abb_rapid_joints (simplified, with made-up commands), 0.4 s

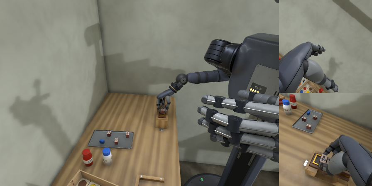R joints -60 0 51 130 58 -44 10, 165 -451 115, 27 25 -93, 69 -72 1, 11, tips 15 27 124, 16 61 126, 7 45 62, -10 43 56, -22 42 51. L joints 47 13 -7 116 63 -69 66, 533 37 589, -2 -99 -14, -98 5 -21, 96, tips 15 12 123, 21 -106 124, 4 -106 125, -13 -107 122, -28 -104 102. Torso joints 808. Base. Camera 786 127 737, -52 -68 -51, -79 61 -1
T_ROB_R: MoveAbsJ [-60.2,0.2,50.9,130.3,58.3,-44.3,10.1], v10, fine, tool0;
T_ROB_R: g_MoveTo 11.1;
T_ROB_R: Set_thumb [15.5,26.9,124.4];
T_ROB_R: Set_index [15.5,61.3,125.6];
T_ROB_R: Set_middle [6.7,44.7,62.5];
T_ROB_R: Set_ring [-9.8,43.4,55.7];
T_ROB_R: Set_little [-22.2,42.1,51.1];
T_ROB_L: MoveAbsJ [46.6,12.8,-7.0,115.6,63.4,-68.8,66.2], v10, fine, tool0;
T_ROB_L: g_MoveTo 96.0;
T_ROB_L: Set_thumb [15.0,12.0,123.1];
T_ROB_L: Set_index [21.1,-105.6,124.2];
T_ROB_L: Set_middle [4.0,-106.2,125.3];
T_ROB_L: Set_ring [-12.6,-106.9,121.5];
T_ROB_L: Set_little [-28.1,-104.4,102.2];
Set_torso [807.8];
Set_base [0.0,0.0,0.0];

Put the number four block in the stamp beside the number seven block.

T_ROB_R: MoveAbsJ [-60.1,0.3,50.4,129.0,58.8,-43.4,9.0], v20, fine, tool0;
T_ROB_R: g_MoveTo 0.0;
T_ROB_R: Set_thumb [16.2,40.1,120.8];
T_ROB_R: Set_index [17.6,48.2,121.4];
T_ROB_R: Set_middle [6.7,44.8,62.5];
T_ROB_R: Set_ring [-9.8,43.6,55.5];
T_ROB_R: Set_little [-21.9,42.2,51.3];
Set_base [0.2,0.0,0.0];
